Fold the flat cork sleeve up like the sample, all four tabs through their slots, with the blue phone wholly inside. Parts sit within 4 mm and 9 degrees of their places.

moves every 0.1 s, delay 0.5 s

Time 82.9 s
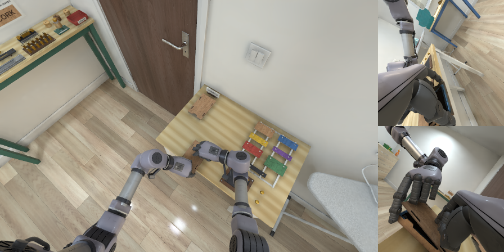C565 R508702305448583521423444532000t521544580i521550625m505543575r489540566l473538560e544648219 L497708289524592532413506548052t515499626i525408627m505455563r488457555l472460551e431653220 E518565

hold
Lt500489500i500510500
hold
L500500500501500500500
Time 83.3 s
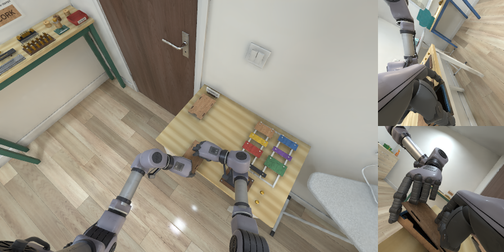C565 R508702305448583521423444532000t521544580i521550625m505543575r489540566l473538560e544648219 L497708289524592532413506548052t515499625i525408627m505455563r488457555l472460551e431653220 E518565

L500500499504500498500
Ri500503500 L499500498507501495500
L498501497511500492500t501489501i500510501
L498502497514500490500i500509501
Ri500502501 L498502496516500490500i500510501
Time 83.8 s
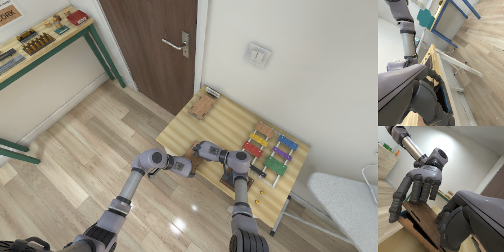C565 R508702305448583521423444532000t521544580i521550625m505543575r489540566l473538560e544648219 L497708289524592532413506548052t514499625i525408626m505455563r488457555l472460551e431653220 E518565

Ri500501500 L498502497516500490500
Ri500499500 L498502498516499490500
Ri500498499 L498502498515499490500
Ri500498499 L499502497516500489500
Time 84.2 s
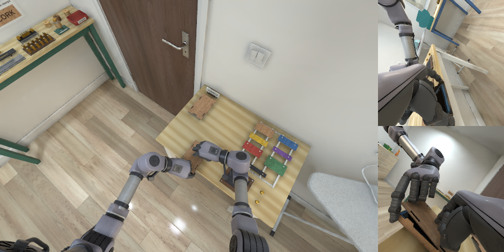C565 R508702305448583521423444532000t521544580i521549625m505543575r489540566l473538560e544648219 L497708289530586540413507549052t514499625i525408626m505455563r488457555l472460551e429653216 E518565

L499502497516500489500
L498502498516499490500
L498502498515499491500
L499502499512500493500
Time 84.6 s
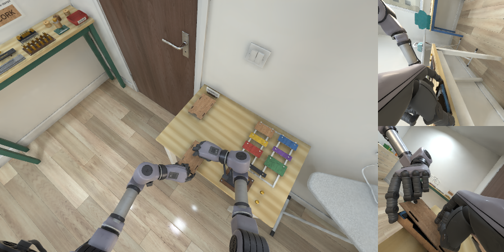C565 R508702305448583521423444532000t521544580i521549625m505543575r489540566l473538560e544648219 L497708289542570558414509551052t514498625i525408626m505455563r488457555l472460551e428651207 E518565

L500501500508500495500
L500500500
hold
L500500500501500500500
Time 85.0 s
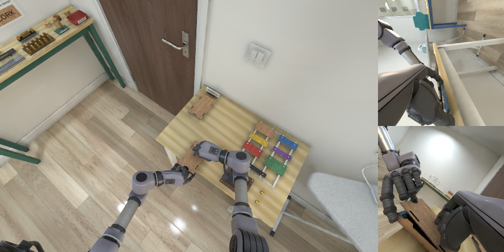C565 R508702305448583521423444532000t521544580i520547624m505543575r489540566l473538560e544648219 L496708288551548572415511552052t514498625i525408626m505455563r488457555l472460551e430650202 E518565

hold
hold
hold
R500501500
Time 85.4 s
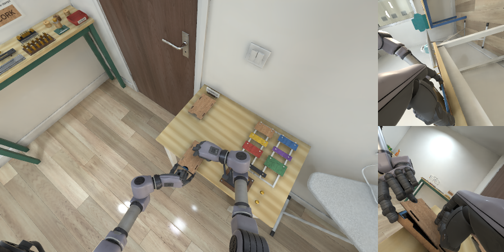C565 R508702305448583521423444532000t521544580i520547624m505543575r489540566l473538560e544648219 L496708288554535577416511554052t514498625i525408626m505455563r488457555l472460551e431651202 E518565

R500502500
R500503500
R500504500
R500504500
R500503500
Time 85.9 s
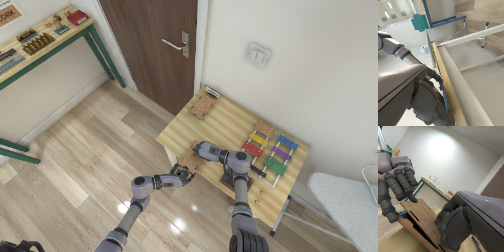C565 R508702305448583521423444532000t521544580i520547624m505543575r489540566l473538560e544648219 L496708288554534577416511554052t514498625i525408626m505455563r488457555l472460551e431651202 E518565

R500503501
R500503500
R500503500i500503502
R500504500
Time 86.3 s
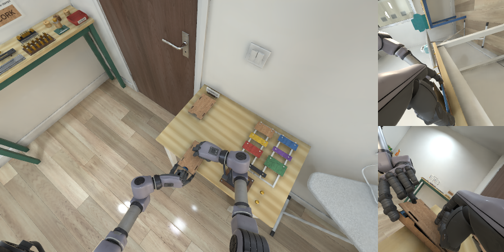C565 R508704305448583521423444532000t521544580i520547624m505543575r489540566l473538560e544647219 L496708288554534577416511554052t514498625i525408626m505455563r488457555l472460551e431651202 E518565

R500500500i500502501 L500500500
Ri500500501
hold
Ri500497499
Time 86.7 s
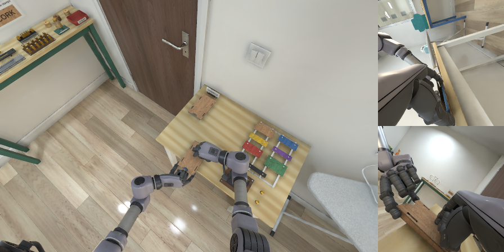C565 R508705305448583521423444532000t521544580i520547624m505543575r489540566l473538560e544647220 L496708288554534577416511554052t515498625i525408626m505455563r488457555l472460551e432651202 E518565

Ri500496499
hold
Lt500491500i500509500
R500501500 Lt500496500i500504500
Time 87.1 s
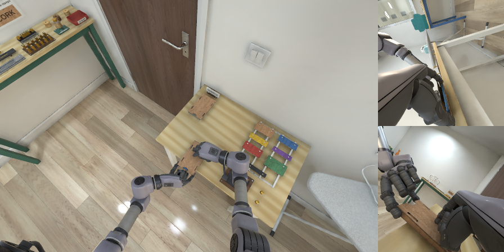C565 R508705305448583521423444532000t521544580i521550625m505543575r489540566l473538560e544647220 L496709288554534577416511554052t515498625i525408626m505455563r488457555l472460551e432651202 E518565

R499503500501501500500 Lt500501500i500499500
Ri500497499
Lt500501500
Li500499500
Lt500502500i500498500
L499499499498500501500t500508500i501493500m500501502r500501502l500501502
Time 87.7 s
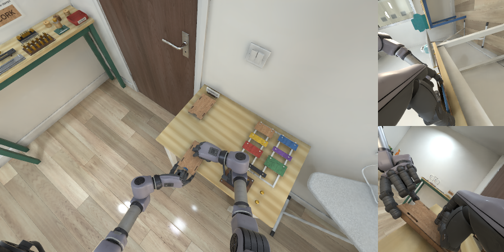C565 R508705305448583521423444532000t521544580i520547625m505543575r489540566l473538560e544647220 L496709288554534577416511554053t515499625i525407626m505455563r488457555l472460551e432651202 E518565

L498499497497500502500t500513498i501489498m500501505r500501505l500501504
R502502502i500498499 L496498495494500505500t500510498i501489497m500500506r500501505l500501504
R504501505500501500500 L495497493490500507500t500504499m500500506r500501505l500501505
R507501509500503500500 L494496491488500508500i500499500m500500505r500501505l500501504
R509501512500505500500 L492496490487501509500i500502501m500501504r500501504l500501503
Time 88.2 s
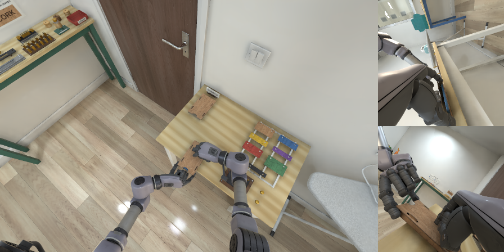C565 R508705305448583522424444532000t521544580i520547624m505543575r489540566l473538560e544647220 L496709288554534577416511554057t515502625i525405626m505455563r488457555l472460551e432651202 E518565

R511501514500505500500 L490493489488501508500m500501503r500501503
R512501516500505499500i500501500 L487489489490500506500r500501502l500500501
R510501514500504499500 L483482487493500504500m500500501
R507501509500503500500 L479477486
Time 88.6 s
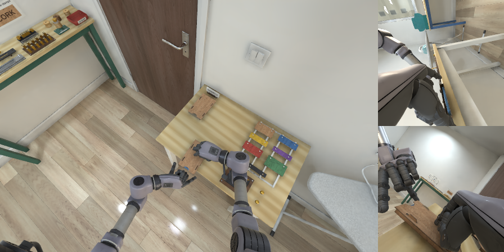C565 R509705307448583523424444533000t521544580i520545624m505543575r489540566l473538560e544647221 L494708286550547573415510552074t515513623i526392624m505456570r488458562l473462557e429650200 E518565

R504498505500502500500 L477474486
R502494501 L479475488
R504487498 L484479490
R506481495 L489486494500500500500
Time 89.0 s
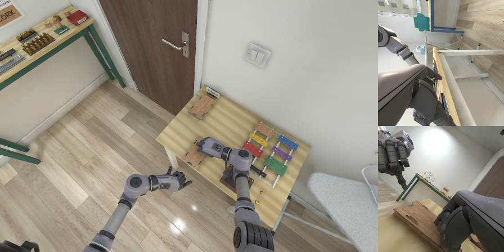C565 R513705312450583526426444538000t521544580i520545624m505543575r489540566l473538560e547645224 L490705280545563564414509551072t515512623i526395624m505457574r489460566l473462559e422648197 E518565

R512476490 L495494497
R519472486 L499498499
R525471482
R528470479
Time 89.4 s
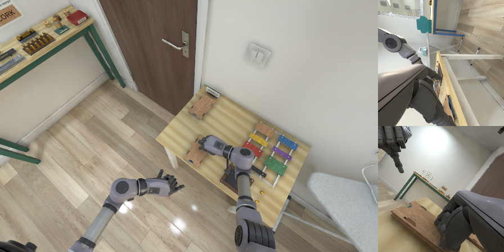C565 R515703314451583527427444540000t521544580i520545624m505543575r489540566l473538560e547645225 L480694275544564563415509551072t515512623i526395625m505457574r489460566l473462559e409642192 E518565

R528471479
R525474481
R520479485
R513486490
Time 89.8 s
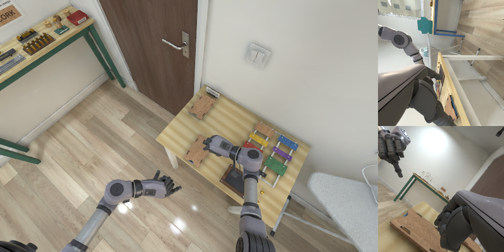C565 R521693310451583527427444540000t521544580i520545624m505543575r489540566l473538560e548648217 L478692273544564562415509551072t515512623i526395625m505457574r489460566l473462559e405640190 E518565

R506493495
hold
hold
hold
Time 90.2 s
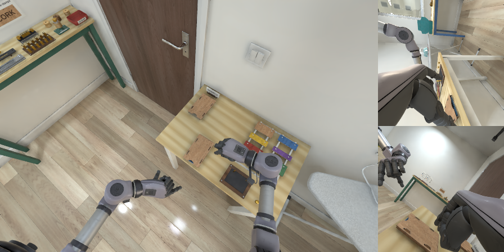C565 R532681301451583527427444540000t521544580i520545624m505543575r489540566l473538560e555650207 L479692273544564562415509551072t515512623i526395625m505457574r489460566l473462559e405640190 E518565

hold
hold
hold
hold
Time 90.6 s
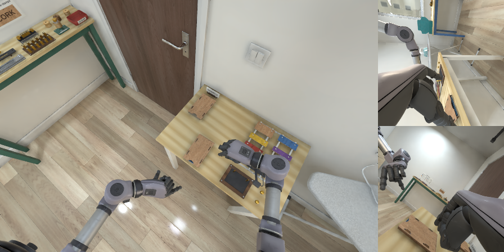C565 R535678299451583527427444540000t521544580i520545624m505543575r489540566l473538560e558651204 L479692273544564563415509551072t515512623i526395625m505457574r489460566l473462559e405640190 E518565

hold
hold
hold
hold
